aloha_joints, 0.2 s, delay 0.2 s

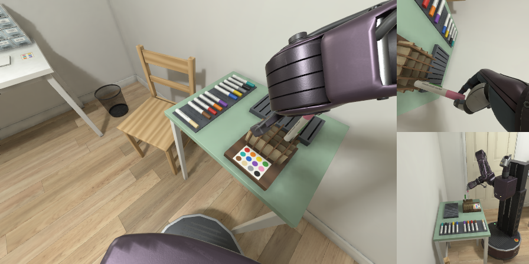R joints 163 16 -135 136 84 -76 68, 405 -148 210, 20 -76 -62, 97 24 1, 4, tips 14 27 104, 14 50 105, 5 37 53, -9 36 47, -18 35 43. Torso joints 496. Base. Camera 123 20 410, 59 17 -79, 28 -96 0
[2.839, 0.281, -2.351, 2.382, 1.469, -1.331, 1.180, 0.05, 0.014, 0.027, 0.104, 0.014, 0.050, 0.105, 0.005, 0.037, 0.053, -0.009, 0.036, 0.047, -0.018, 0.035, 0.043, 0.496, 0.000, 0.000, 0.000]

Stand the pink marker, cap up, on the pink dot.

[2.827, 0.268, -2.357, 2.392, 1.452, -1.337, 1.208, 0.00, 0.015, 0.042, 0.099, 0.016, 0.035, 0.100, 0.005, 0.037, 0.053, -0.009, 0.036, 0.047, -0.018, 0.035, 0.043, 0.496, 0.000, 0.000, 0.000]
